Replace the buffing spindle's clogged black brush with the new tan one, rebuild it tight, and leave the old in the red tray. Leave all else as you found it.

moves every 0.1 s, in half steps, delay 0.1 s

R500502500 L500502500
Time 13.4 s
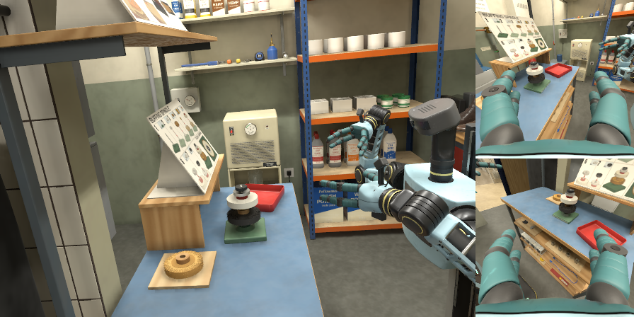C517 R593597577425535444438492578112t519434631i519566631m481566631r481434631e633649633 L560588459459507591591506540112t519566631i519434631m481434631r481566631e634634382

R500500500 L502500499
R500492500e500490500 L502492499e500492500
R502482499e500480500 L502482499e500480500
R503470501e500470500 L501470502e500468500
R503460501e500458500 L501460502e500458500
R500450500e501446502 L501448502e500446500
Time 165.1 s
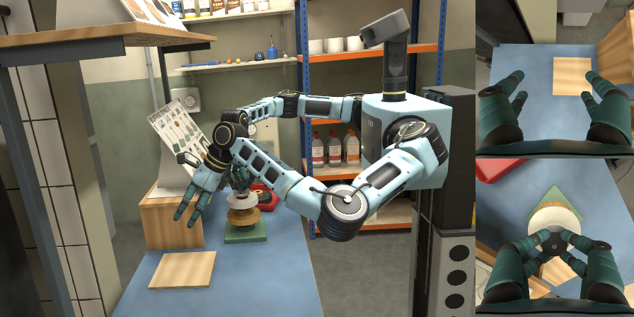C517 R493609529500600500563500422013t520486628i519515629m481515629r481485629e542555588 L460595459443582503505500600090t519553631i519447631m481447631r481553632e546584416

R504500503502646499500
R504500503500638500500t498516492i500469482m500471483r500530482
R504500503500602500500t498510496i500478489m500479490r500522489
R504500503500552500500t498497501i500496498m500497498r500504498
R504500503500482500500t499488503i500510502m500510502r500490502
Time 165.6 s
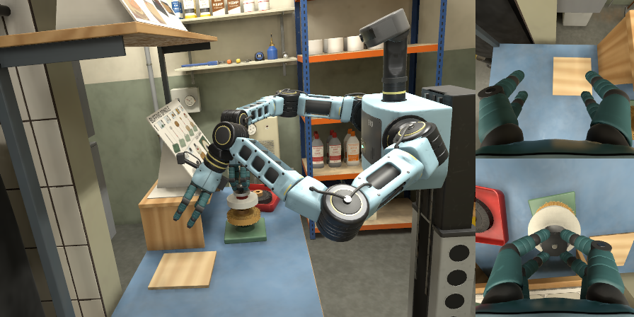C517 R493609529500600500479500402014t520486628i519516629m481516629r481484629e542554588 L460595460443582503505500600090t519553631i519447631m481447631r481553632e546584416

R504500503500422500500t499487503i500512502m500512502r500488502
R504500503500382500500t499487503i500512502m500512502r500488502
R503500501500364500500t499495501i500507501m500507501
R503502501500358500500t499500500i500502500m500502500r500498500
R502502499500356500500i500499500m500499500
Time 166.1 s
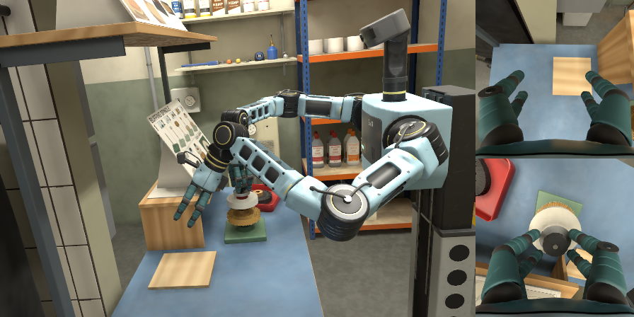C517 R493608529500600500537500407041t518471632i519528631m481528631r481472631e542555588 L461595460443582503505500600090t519553631i519447631m481447631r481553632e546584416

R503502501500356500500
R503500501500356500500r500501500
R503500501500356500500
R503502501500356500500t501500500e500500500
R503502501500356500500
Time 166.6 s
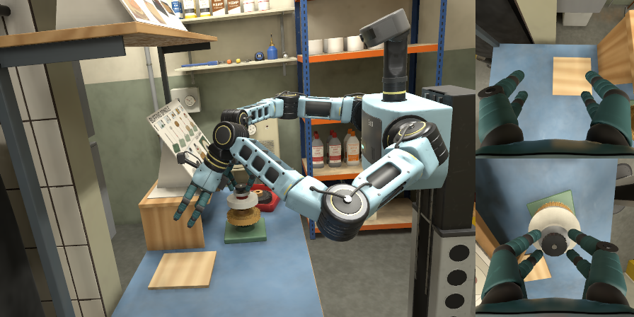C517 R493608529500600500598500481038t518473631i519527631m481527631r481473631e542557588 L461595460443582503505500600090t519553631i519447631m481447631r481553632e546584416

R503502501500356500500
R503500501500356500500
R503500501498354501500
R502500499498354501500
R502502499498356501500
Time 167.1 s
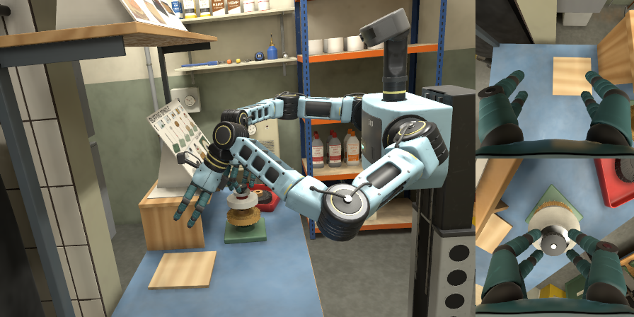C517 R493609529500600500568500573038t519473631i519527631m481527631r481473631e542557588 L461595460443582503505500600090t519553631i519447631m481447631r481553632e546584416

R503502501500356500500
R503502501500356500500
R501502502500356500500
R501500502498356501500
R501500502498356501500
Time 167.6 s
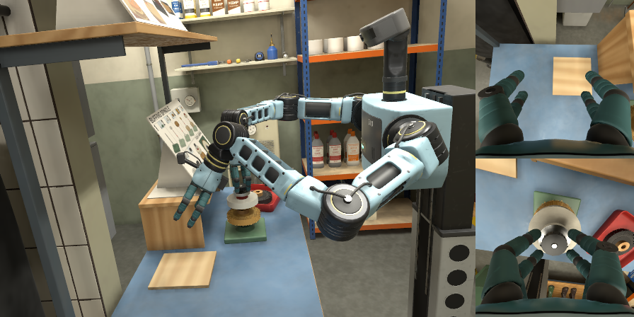C517 R493609529500600500475500597038t519473631i519527631m481527631r481473631e541558588 L461595460443582503505500600090t519553631i519447631m481447631r481553632e546584416

R503500501498354501500
R503500501500354500500
R503502501500356500500
R502502499500356500500
R502502499500356500500
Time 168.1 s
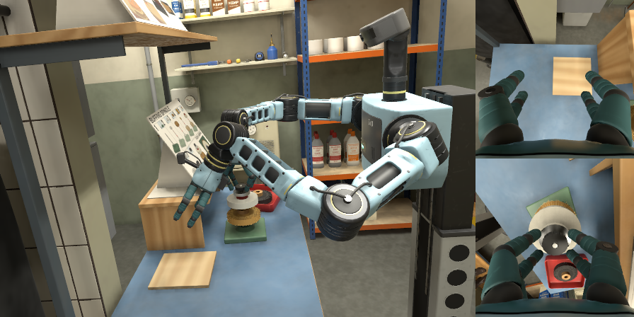C517 R493609529500600500405500530038t519473631i519527631m481527631r481473631e541559588 L461595460443582503505500600090t519553631i519447631m481447631r481553632e546584416

R503500501500356500500
R503500501500362500500t500507500i500493500m500494500r500506500
R503502501500398500500t500504499i500495499m500495499r500505499
R503502501500440500500t500512497i500482495m500482495r500518495
R503502501500472500500t500506500i500494500m500495500r500505500
